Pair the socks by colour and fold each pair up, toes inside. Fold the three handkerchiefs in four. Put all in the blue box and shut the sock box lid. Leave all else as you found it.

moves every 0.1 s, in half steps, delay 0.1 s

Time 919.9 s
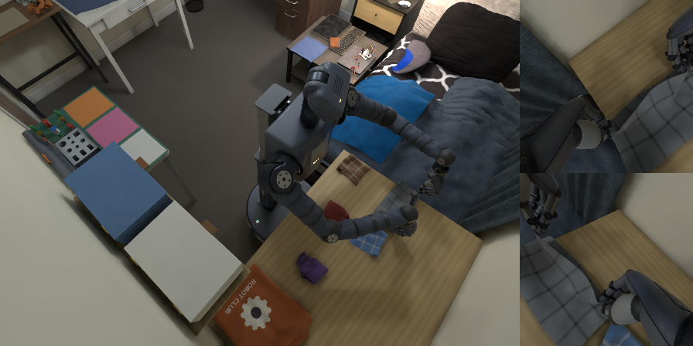C565 R651820331474593527586535462000t514544623i521555625m504554625r487549622l473551610e564774312 L688819372463592515442465574000t514454624i522449626m505450625r488453622l473451610e644771446

R509514492503500508500e518478500 L509516492508500507500
R507512492503500505500e514482499 L507512492506500502500
L503506497504500501500
R500500500500500500500
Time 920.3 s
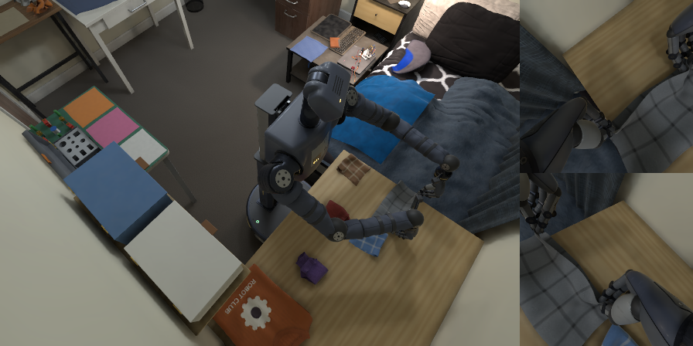C565 R653822330469591529584540463000t514544623i521555625m504554625r487549622l473551610e567770312 L689822371460590519443460572000t514454624i522449626m505450625r488453622l473451610e645770441

hold
hold
hold
hold
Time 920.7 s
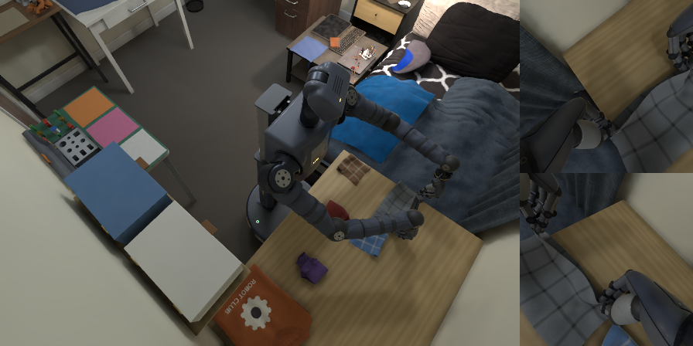C565 R653822330469591529584540463000t514544623i521555625m504554625r487549622l473551610e567770312 L689822371459589519444459572000t514454624i522449626m505450625r488453622l473451610e645770441

R500500497
hold
R501500498
hold
hold
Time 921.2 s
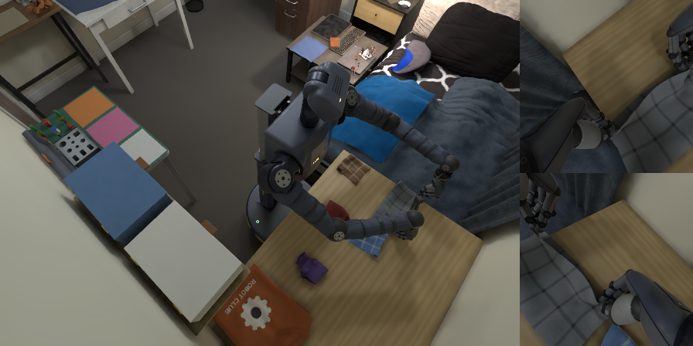C565 R653823330469591529584540463000t514544623i521555625m504554625r487549622l473551610e567770312 L689822371459589519444459572000t514454624i522449626m505450625r488453622l473451610e645770441

hold
R504502498t502509497i499493497m500498499r500501500l500501500 L504502495t505473486i497518492m500507496r500499500l499498500
R508504497t501502499i499497498m500500499r500504500l499505500e510488498 L508504491t503485493i498508497m500503498r500497500l499496500
R510502495t501489501i500506500m500509500r500510500l499511500e511484496 L506502490t502508500i500494500m499491500r500488500l499488500
R508500494t501490502i500503500m500505501r500508500l500509500e508486497 L507500492t502506501i500497500m500497500r500494500l501495500
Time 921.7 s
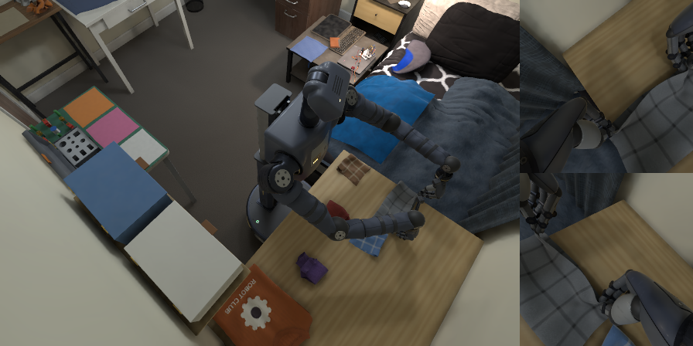C565 R654823330469591529584540463000t514545623i521556625m504554625r487551621l472553610e568769313 L690823370459589519444459572000t513454624i522449626m504450625r488452622l472450609e645770439

R507498498t501482502i500512501m500512501r500514500l500510500e510488498 L504498493t502516501i499491498m500492500r500488500l500490500
R505500497r500511500l500507500e508488497 L502498494t502522500i498484498m500488500r500488500l500488500
R504500498t500492500i500507500l501508500 Lt500515500i499486499m500488500l500489500
R503498497t500499500i500501500m500501500r500502500l501504500 L503498500498500499500t500501500i500497501m500497500r500498500l501497500
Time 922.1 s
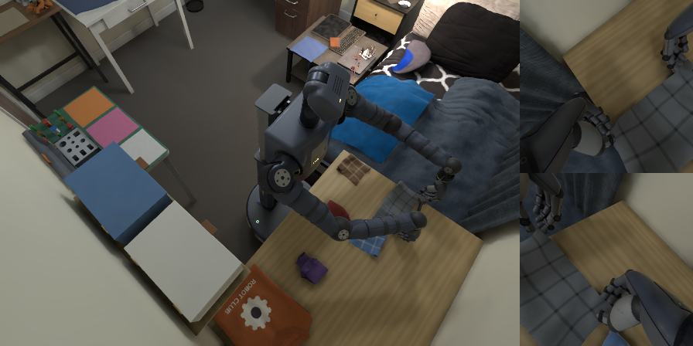C565 R656823329469591529584541463024t515528625i521566626m504566625r487566621l472565610e570766312 L691822369459589519444459572015t516469624i521439624m504440625r488438622l472437610e646770437

R501492496498500496500t500499500i500501500m500502500r500502500l500504500 L506492500497502495500t499500500i501498501m500496500r500496500l500496500
R502486491497498492500t500498500i500502500m500503500r500503500l500504500e493496481 L510486498497504492500t500503500i500496500m500494500r500494500l500494500
R501482490495496490500t500496500i500504500m500504500r500504500l500504500 L507482498495506490500t500508500i500492500m500491500r500492500l500491500
R499480492495496490500 L504480498491508489500
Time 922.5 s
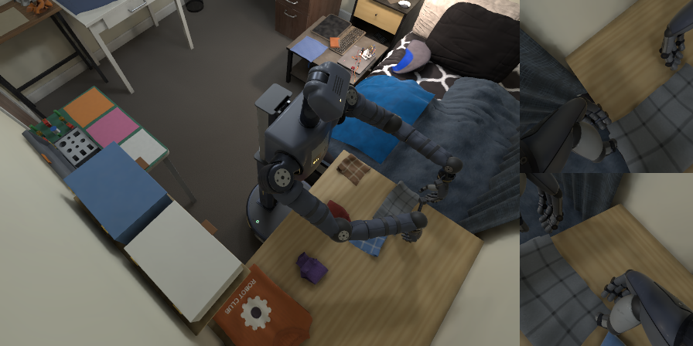C565 R656822327472592528585537463029t515525625i521569626m504569625r487570621l472571610e569765310 L693821368463591518443462573029t515475624i521431625m504431625r488431622l472429610e646769438

R495480496495494490500 L500480503491510489500r500497500
R494478500494492489500 L500478506491512489500t500501500
R493478499494492489500 L498476506489514488500
R490478499494492489500 L495478506486516488500
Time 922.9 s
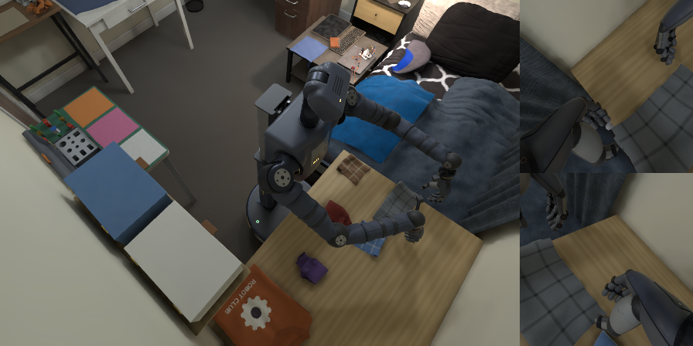C565 R656817326478595522589529465035t515522625i521572626m504572625r487572621l473574610e566766305 L693817368472595515447472580040t515481624i521426625m504425625r488425622l472423610e645769443

R489478501492492488500 L493478505486516488500
R489478501492490488500t500497500i500503500m500503500r500503500l500503500 L493480508486516488500t500504500i500496500m500496500r500496500l500496500
R490478499492490488500t500492500i500507500m500508500r500508500l500508500 L493486508485518487500t500506500i500494500m500494500r500494500l500494500
R487478497494490489500i500507500 L493492508485520490500
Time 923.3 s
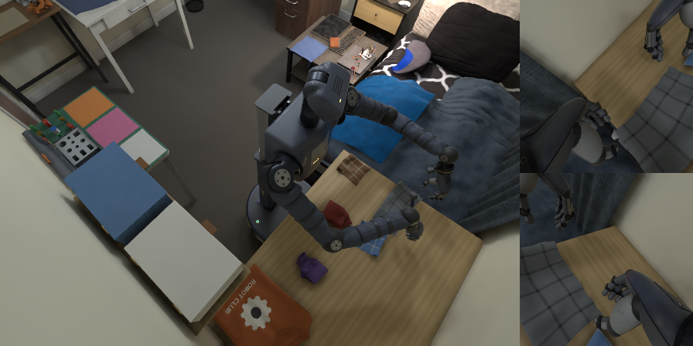C565 R654812326487598514594517471038t515520625i521574626m504574625r487574622l473576610e560767300 L693812370484598507456487589045t515483624i521423625m504423625r488423622l472421610e643770452

R485478495495488490500 L495494509484524494500
R485478495497488492500 L495494509484526497500
R485480493498488493500 L495496512484524500500
R485480490498488493500 L495496512484524500500
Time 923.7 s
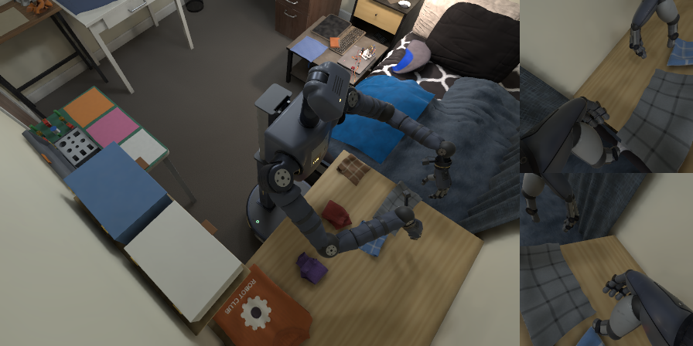C565 R652807325492599510597510477050t515514625i521579626m504580625r487580621l473582610e557767296 L692811371489599498471498596052t515487624i521420625m504419625r488419622l472417610e642770456

R481480489498486493500 L495498512483526498500
R479480487498486493500 L494496510483526498500
R480480486498488493500e474492472 L494496510484526500500
R480480486498488493500 L494498510486526498500
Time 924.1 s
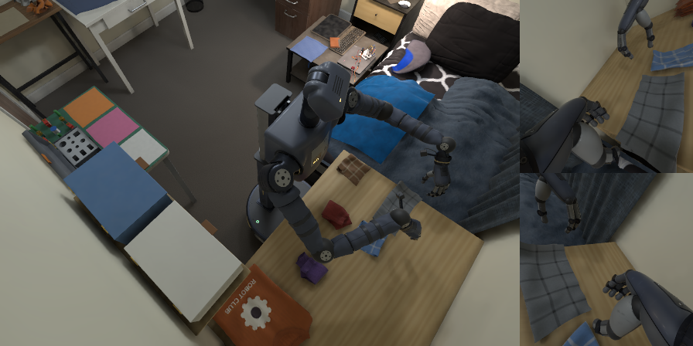C565 R648803322498600507599503488050t515514625i521579626m504580625r487580621l473582610e550766290 L690809373488598487492512599052t515487624i521420625m504419625r488419622l472417610e640771458

R479482485498488493500 L494498510486526498500
R477482483498488493500 L494498513484526500500
R476484482498488493500 L494498513484526500500
R476486482498488493500 L492498512486524498500
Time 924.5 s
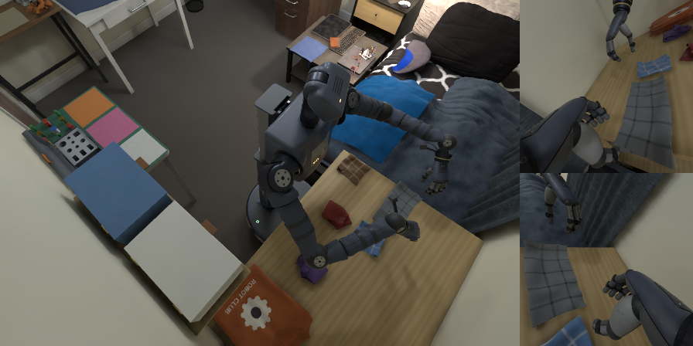C565 R644799319502600506600498496050t515514625i521579626m504580625r487580621l473582610e545765286 L689809375486597479510522597052t515487624i521420625m504419625r488419622l472417610e640772457

R477486483498490493500 L492500509486524498500
R479488482497490495500 L494500510487522500500
R479488482497490495500 L495500512487520500500
R479490482498490493500 L495500512489520498500
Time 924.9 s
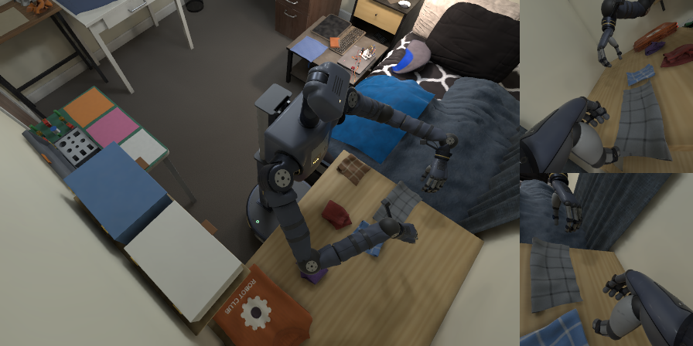C565 R639796315507600504600493505050t515514625i521579626m504580625r487580621l473582610e538765281 L688809377483594471527533590052t515487624i521420625m504419625r488419622l472417610e641773455

R479490482500490494500 L494500510489520498500
R480492483498492496500 L492500509490518499500
R482494484498494496500 L493500508492516501500
R482496487498494496500 L496500507492514501500
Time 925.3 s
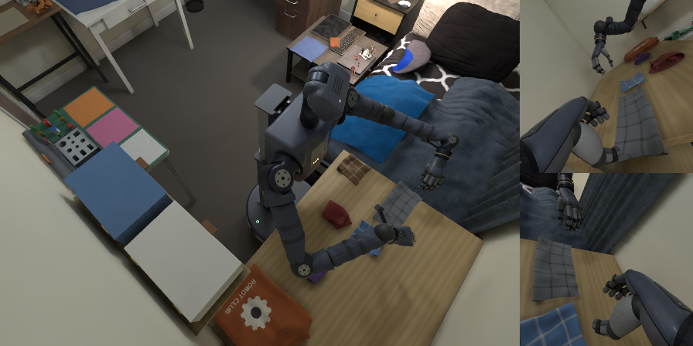C565 R634794311512599503599488513050t515514625i521579626m504580625r487580621l473582610e530763277 L686809380478591465542541581052t515487624i521420625m504419625r488419622l472417610e642772452

R485496487498494496500 L496500507493512499500
R488496490500494497500 L496500507494510498500
R494498495 L497500503
R497498497
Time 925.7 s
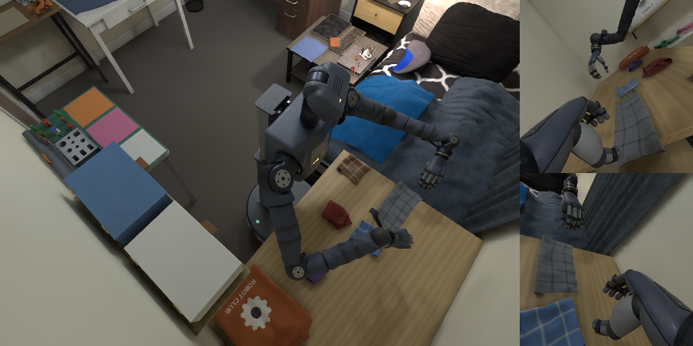C565 R631793308514599502598486517050t515514625i521579626m504580625r487580621l473582610e527763276 L685809381476590462548545575052t515487624i521420625m504419625r488419622l472417610e642772450

hold
R500500500
L500502500
L497510500499498502500
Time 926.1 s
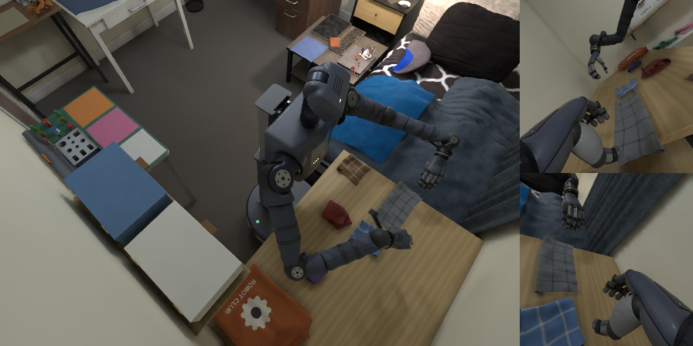C565 R631793308514599503598486517050t515514625i521579626m504580625r487580621l473582610e526763276 L685809381476589462548545575052t515487624i521420625m504419625r488419622l472417610e642772450

L497518500496496502500
L496526502495494503500
L494532500493492505500
L494538500492490503500
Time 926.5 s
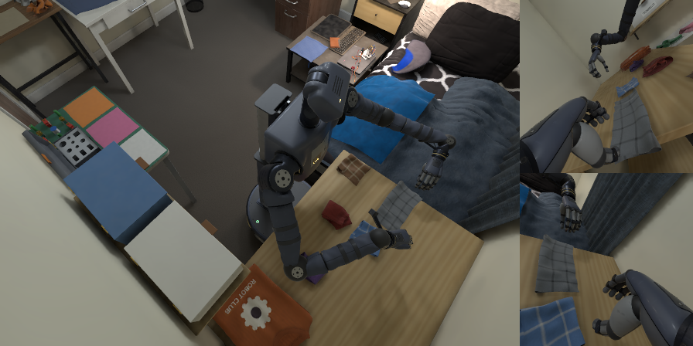C565 R631793308514599503598486517050t515514625i521579626m504580625r487580621l473582610e526763276 L684813381476588459545548575052t515487624i521420625m504419625r488419622l472417610e641774450

L494542500492490503500
L494544500492490503500
L496544499493488505500t500498500r500501500l500501499
L497544497493490505500t500499500i500501500m500501500
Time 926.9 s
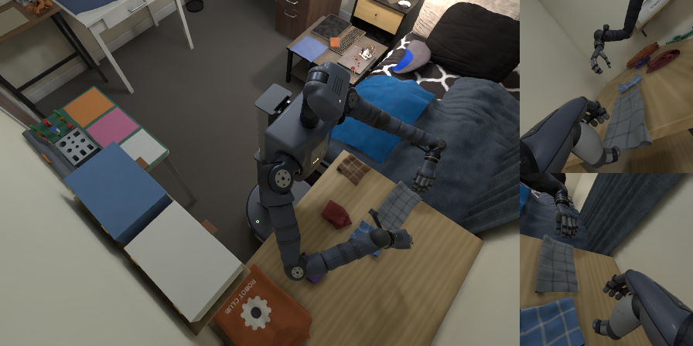C565 R631793308514599503598486517050t515514625i521579626m504580625r487580621l473582610e526763276 L683823381476584451537554575052t515487624i521420625m504419625r487419622l472417610e637778450

L497542497
L497538497497498500500
L497534497
L497528497
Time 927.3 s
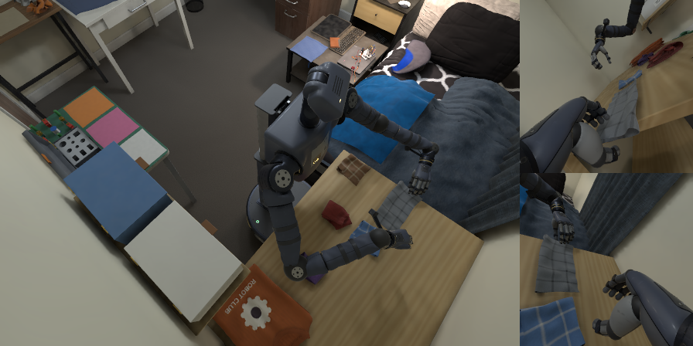C565 R631793308514599503598486517050t515514625i521579626m504580625r487580621l473582610e526763276 L683831380477582448533557575050t515486624i521420625m504420625r488420622l472418609e636780446

L498522499
hold
L500504500t500497500i500503500m500503500r500503500l500503500
L498502499t500492500i500504500m500502500r500506500l500505500
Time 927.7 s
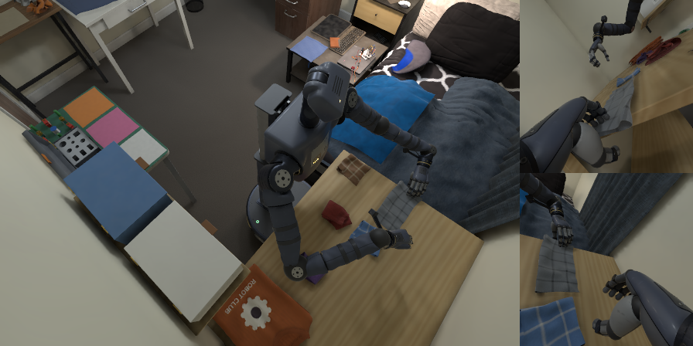C565 R631793308514599503598486517050t515514625i521579626m504580625r487580621l473582610e526763276 L682835380477582447533558575050t515485624i521420625m504420625r488421622l472419609e637780443

L498500496t500497500i500503500m500503500r500503500
L498500496t500497500i500505500m500505500r500503500l500503500
L497498495t500497500i500505500m500505500r500505500l500504500
L498498496i500505500m500505500
